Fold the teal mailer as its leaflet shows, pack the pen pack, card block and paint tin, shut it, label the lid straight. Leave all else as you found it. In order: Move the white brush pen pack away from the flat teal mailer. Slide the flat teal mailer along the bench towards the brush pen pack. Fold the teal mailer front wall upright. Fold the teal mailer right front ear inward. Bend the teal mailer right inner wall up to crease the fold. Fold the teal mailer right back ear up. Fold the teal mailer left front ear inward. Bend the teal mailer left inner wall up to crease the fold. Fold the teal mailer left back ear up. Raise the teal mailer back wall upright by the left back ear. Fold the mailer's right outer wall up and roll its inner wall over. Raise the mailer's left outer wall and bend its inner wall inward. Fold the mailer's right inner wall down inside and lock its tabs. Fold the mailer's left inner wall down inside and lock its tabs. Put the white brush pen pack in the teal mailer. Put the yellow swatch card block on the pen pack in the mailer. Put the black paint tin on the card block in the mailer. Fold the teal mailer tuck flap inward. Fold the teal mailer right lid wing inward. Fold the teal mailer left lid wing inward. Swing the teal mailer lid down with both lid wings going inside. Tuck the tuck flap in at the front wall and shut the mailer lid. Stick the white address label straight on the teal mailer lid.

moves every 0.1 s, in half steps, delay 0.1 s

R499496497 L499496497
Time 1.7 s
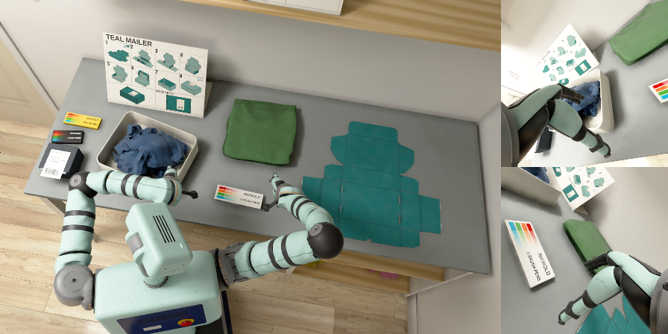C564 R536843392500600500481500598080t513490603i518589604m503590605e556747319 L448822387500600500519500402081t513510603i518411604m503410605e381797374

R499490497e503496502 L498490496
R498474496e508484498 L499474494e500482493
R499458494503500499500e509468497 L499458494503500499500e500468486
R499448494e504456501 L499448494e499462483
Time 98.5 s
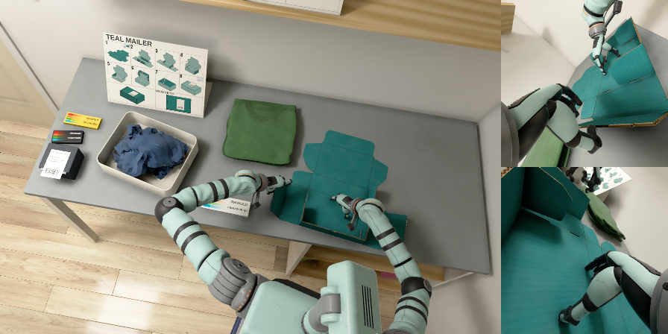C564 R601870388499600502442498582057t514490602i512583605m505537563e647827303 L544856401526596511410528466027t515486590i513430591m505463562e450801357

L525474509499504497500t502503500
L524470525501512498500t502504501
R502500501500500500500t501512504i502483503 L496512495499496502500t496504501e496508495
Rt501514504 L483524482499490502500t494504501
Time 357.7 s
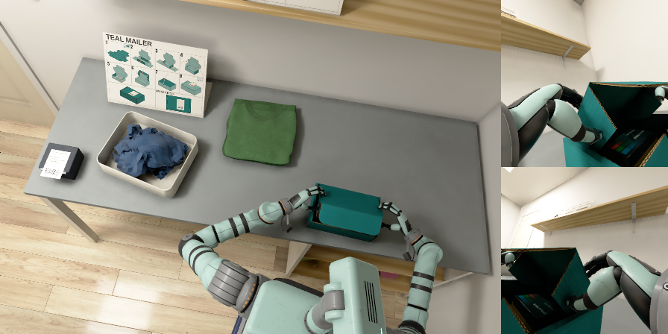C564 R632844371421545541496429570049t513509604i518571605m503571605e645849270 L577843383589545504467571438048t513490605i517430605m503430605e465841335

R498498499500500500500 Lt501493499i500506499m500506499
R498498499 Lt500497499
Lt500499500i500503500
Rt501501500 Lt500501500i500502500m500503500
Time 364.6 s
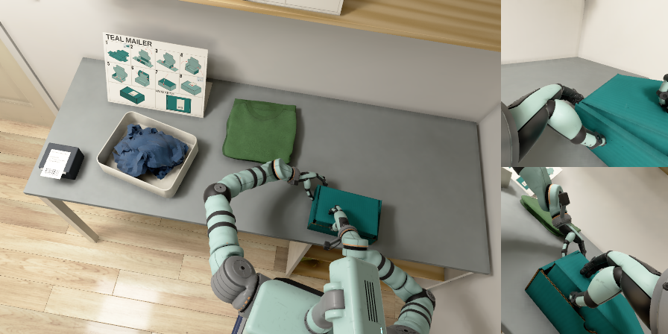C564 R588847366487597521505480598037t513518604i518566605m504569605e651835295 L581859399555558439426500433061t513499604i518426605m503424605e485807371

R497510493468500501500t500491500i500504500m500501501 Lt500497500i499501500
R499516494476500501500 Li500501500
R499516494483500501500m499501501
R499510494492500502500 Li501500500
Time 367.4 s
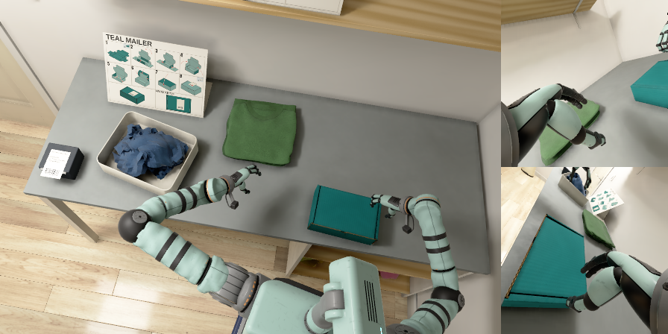C564 R631838375498600498427500568048t513509604i518570605m503570605e666819294 L515831395551586508453536419062t513498604i518424606m503424605e432767333

R522496503503488499500 L469492489512494503500
R523498501504488498500 L472492489512492503500
R523496501502488497500 L472490489511492502500
R524496504501488498500 L470490490509494504500
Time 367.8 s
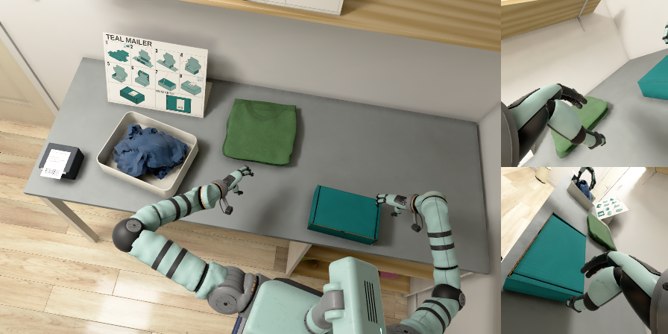C564 R637838376499600499420500560048t513509604i518570605m503570605e666817295 L508830394549585518456542420062t513498604i518424606m503424605e430767326

R518496502501490498500 L460490488516490505500
L442488483524484506500
R502496497 L426484478528482509500e468540410
R499496497500500500500 L422484478530482510500e472550400
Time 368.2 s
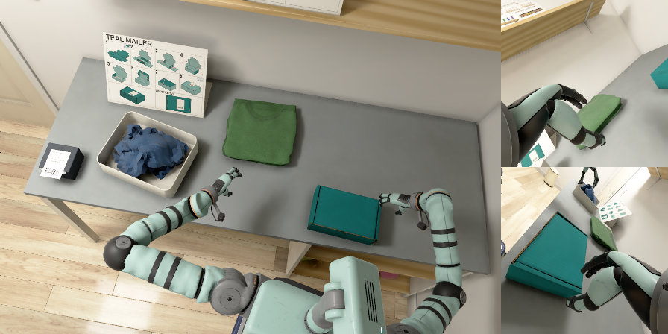C564 R640838377500600500417500556048t513509604i518570605m503570605e666816297 L497829392542584535462551423062t513498604i518424606m503424605e425769315

L423486479530480510500e484560404
R501498498 L427488481530480510500e493562405
L440490485524484506500e500550423
L472494491e502528463
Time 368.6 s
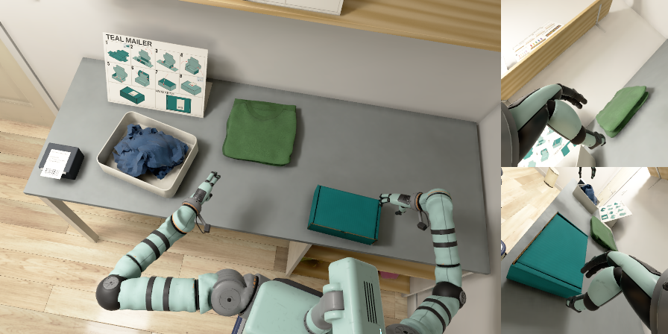C564 R639838376500600500417500555048t513509604i518570605m503570605e666816297 L479826389529576558468565431062t513498604i518424606m503424605e420782292

L495498497502498501500
hold
hold
hold
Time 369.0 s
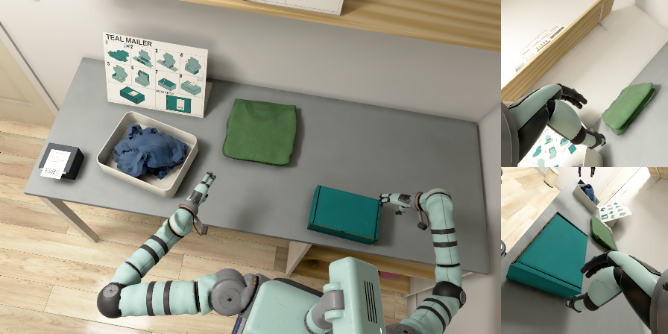C564 R640838377500600500417500555048t513509604i518570605m503570605e666816297 L477826388527574561469567432062t513498604i518424606m503424605e421785287

hold
B499504502
R501498498 B498513505
B497523509
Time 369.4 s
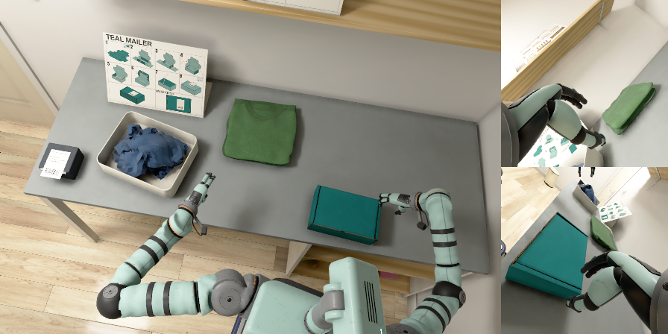C564 R638838377499600500417500555048t513509604i518570605m503570605e665816297 L476825388527575561469567432062t513498604i518424606m503424605e420785287

B495533514
B494541518
B493548520
L497498498 B491555522
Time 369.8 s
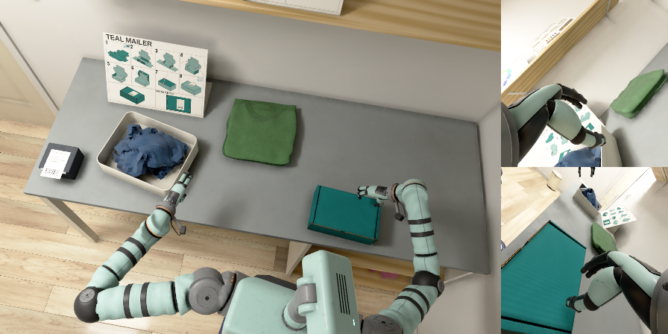C564 R617838385500600500414500551048t513509604i518570605m503570605e650816305 L454826388524574562473567431062t513498604i518424606m503424605e406786284

B490560525
B490563527
B490564527
B489565527
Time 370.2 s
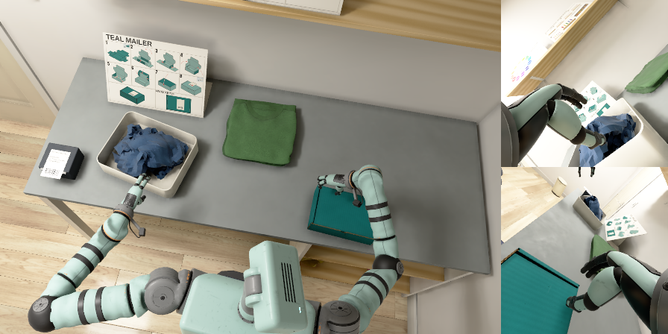C564 R580838394500600500410500544048t513509604i518570605m503570605e621816318 L418826385519574564478567429062t513498604i518424606m503424605e379785278

B489564527
B490561526
B491557524
B492551521
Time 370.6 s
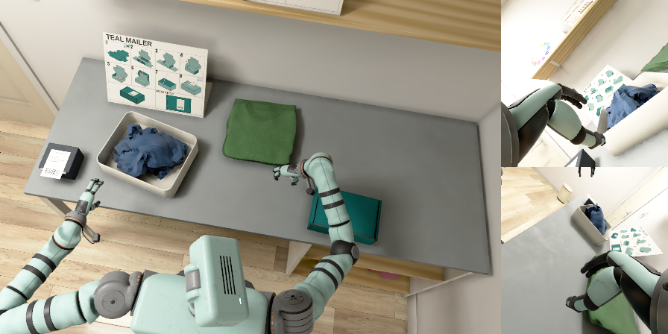C564 R541838402500600500407500537048t513509604i518570605m503570605e588816329 L380826379514574565484567427062t513498604i518424606m503424605e350785269

B494544518
B495536515
B496527512
B497517507
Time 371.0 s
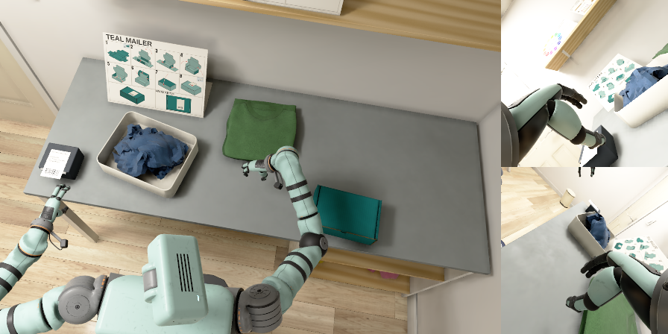C564 R515838405500600500405500532048t513509604i518570605m503570605e564816335 L356826374511574566488567426062t513498604i518424606m503424605e330785262

hold
hold
hold
hold
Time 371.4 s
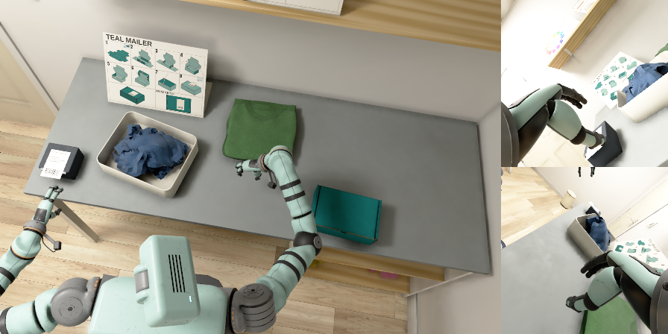C564 R512838405500600500405500531048t513509604i518570605m503570605e559816336 L353825373510574566489567426062t513498604i518424606m503424605e325785260

hold
hold
hold
hold
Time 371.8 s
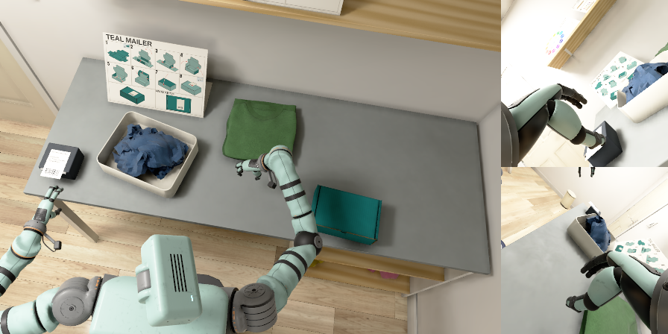C564 R512838405500600500405500531048t513509604i518570605m503570605e559816336 L352826373510574566489567426062t513498604i518424606m503424605e326785260

hold
Rt500505500i500495500m500495500 L466508504504500501500t500494500i500504500m500505500
Rt500511500i500489500m500490500 L429522511508500498500t500489500i500510500m500511500
Rt500512500i500488500m500488500 L417530513508500498500t500487500i500511500m500512500
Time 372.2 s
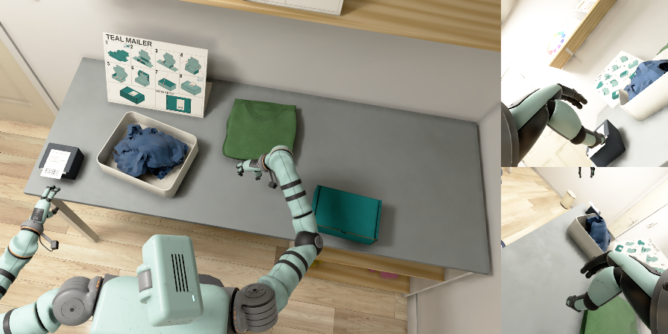C564 R513838405500600500405500531044t513511604i518567605m503568605e559816336 L347827374510573568489568428056t513495604i518426606m503426605e327790259

Rt500511500i500490500m500489500 L417532513508500498500t500488500i500511500m500512500
Rt500503500m500496500 L421534518511500498500t500498500i500501500m500501500
Rt500503500i500497500m500496500 L431536525516498498500t500489498i500507499m500504499
Rt500501500i500498500m500499500 L458542535521498497500t500498500i500505500m500504500
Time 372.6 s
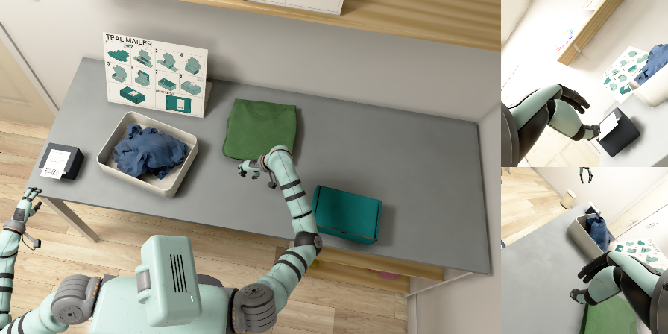C564 R512838405500600500405500531022t513522604i518555605m503557605e559816336 L329835378512567574490575434035t513484604i518436606m503437605e336819259

Rt501508498i500494498m500497499 L487544542524500496500t500497500
Rt500501500i500499500m500501500 L499526528516500498500t500493499i500506499m500503499
Rt500506499i500496499m500498500 L503506507t500500501i500501500m500501500
Rt499498501i500503501m500500501 Li500499500
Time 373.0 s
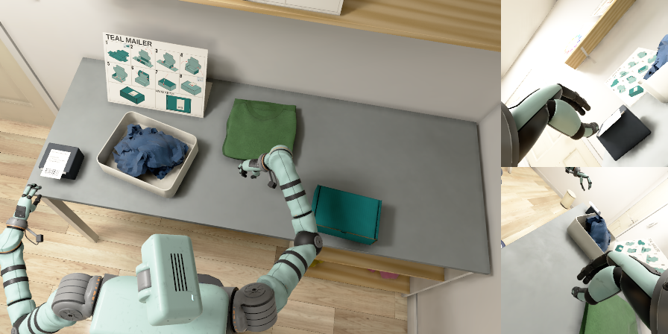C564 R512838405500600500405500531015t513525604i518552605m503555605e559816336 L325843386513556582492583445022t513477604i518444605m503442605e346838272

hold
hold
hold
R500498500 L500496500
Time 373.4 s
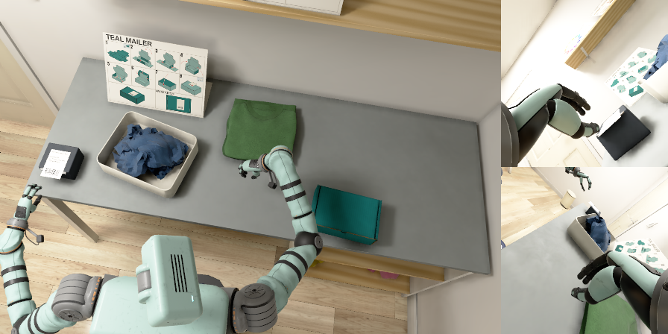C564 R512838405500600500405500531017t513524604i518554605m503555605e559816336 L326843386513556582492583445026t513480605i518441605m503441605e346838272

L498496499
hold
L501496498
hold
hold
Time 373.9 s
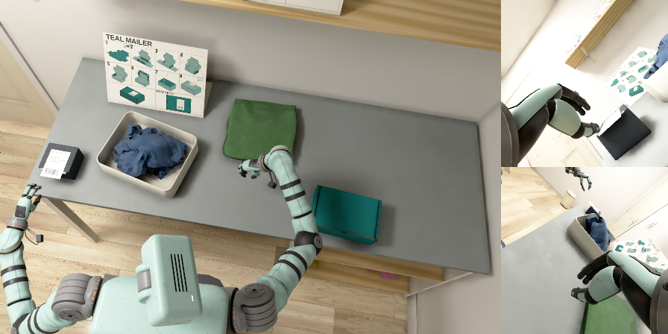C564 R512838405500600500405500531018t512524605i518554605m503555605e559816336 L325843386513556582492583445026t513480605i518441605m503441605e346838272

L505524522506500499500
L508550546510500499500
R500498500 L510548554510500499500
L511534553506498499500
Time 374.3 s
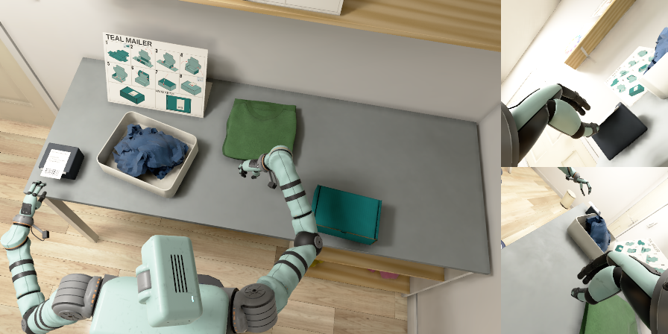C564 R512838405500600500405500531018t512524605i518554605m503555605e559816336 L326850393513552585492586449026t513480605i518441605m503441605e350843279

L508516546503498499500
L508504539
L508498536
L508498536
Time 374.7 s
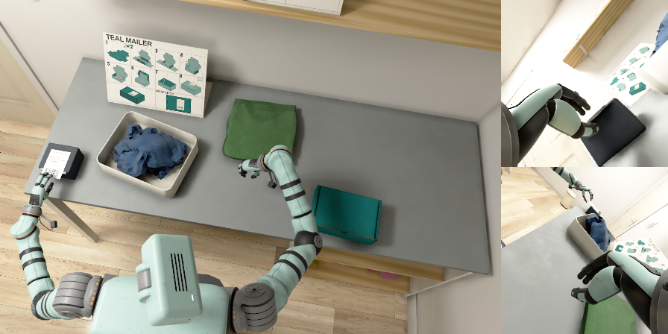C564 R512838405500600500405500531018t512524605i518554605m503555605e559816336 L328854404513550586493587451026t513480605i518441605m503441605e353846290

L505498522
L501496506
hold
hold
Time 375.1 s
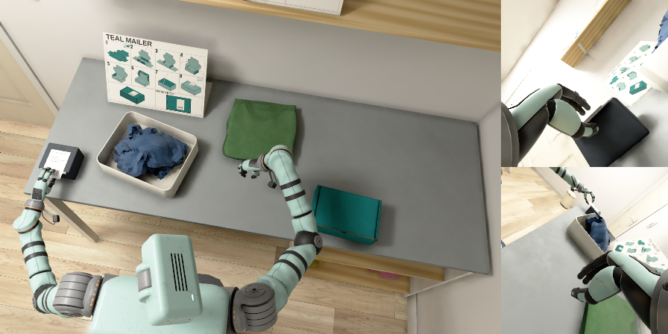C564 R512838405500600500405500531018t512524605i518554605m503555605e559816336 L329854408513550586493587451026t513480605i518441605m503441605e353846295

hold
hold
Lt500493499i500505500m500505500
hold
Li500505500m500505500
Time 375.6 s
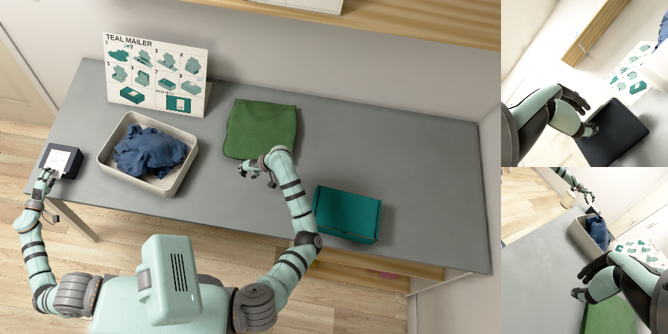C564 R512838405500600500405500531018t512524605i518554605m503555605e559816336 L329854408513550586493587451024t513479605i518442605m503442605e353846295

Lt500496500i500505500m500505500
Lt500497500i500505500m500505500
Lt500497500i500505500m500505500
Lt500496500i500506500m500505500
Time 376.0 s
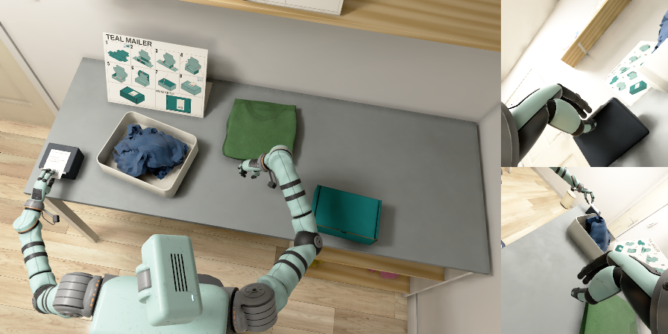C564 R512838405500600500405500531018t512524605i518554605m503555605e559816336 L329854408513550586493587451011t513472604i518449606m503449605e353846295

Lt500496500i500506500m500505500
Lt500496500i500506500m500506500
Lt500496500i500502499m500501499
Li500501499m500500499
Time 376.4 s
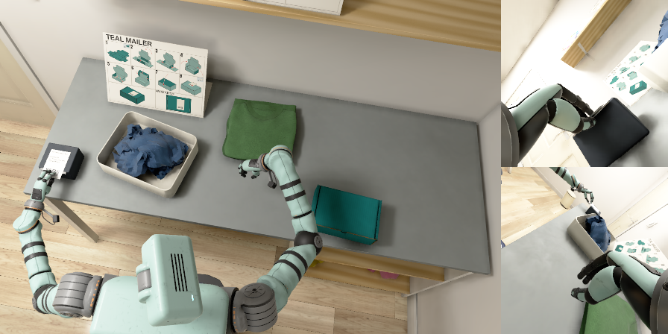C564 R512838405500600500405500531018t512524605i518554605m503555605e559816336 L329854408513550586493587451003t513470605i518454606m503454606e353846295

Lt501489496i499510496m501505497
Lt502479490i498516493m501509496
Lt504471485i498521489m501511495
Lt503473486i497519490
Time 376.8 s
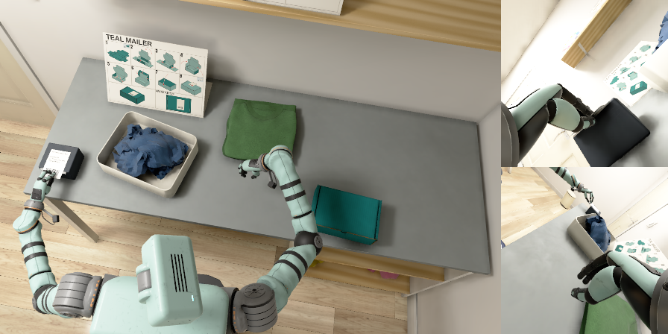C564 R512838405500600500405500531018t512524605i518554605m503555605e559816336 L329853408513550586493587451000t513467604i518457606m504455605e353846295

L501496496m500510495
L500488488t503475487i497520489e498500492
L499476480t503476487e495498482
L497462472
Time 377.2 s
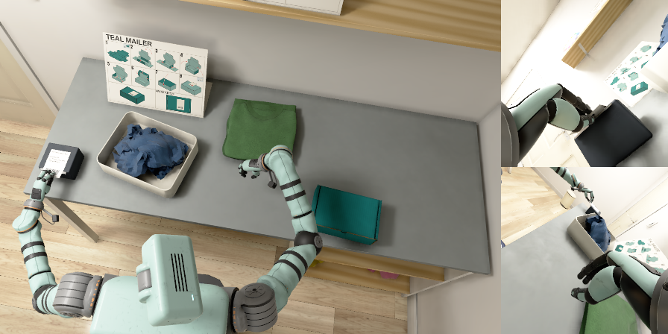C564 R512838406500600500405500531018t512524605i518554605m503555605e559816336 L329852408513550586493587451000t513465604i518457606m503456605e353846295

L497450467
L497446472
L498444475
L498436475504502501500
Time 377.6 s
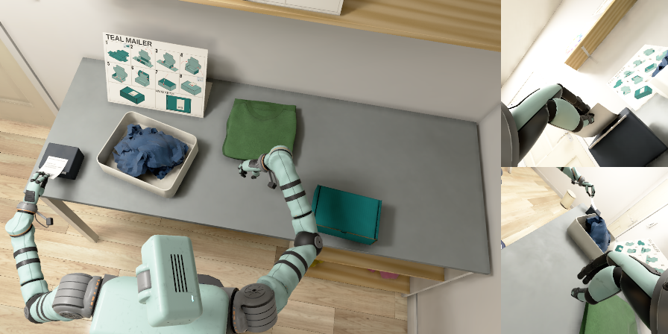C564 R512838405500600500405500531018t512524605i518554605m503555605e559816336 L328843401513550586493587450000t513464603i518458605m503457605e349843287

L497430472
L497428472506500499500
L498442477
L500472488
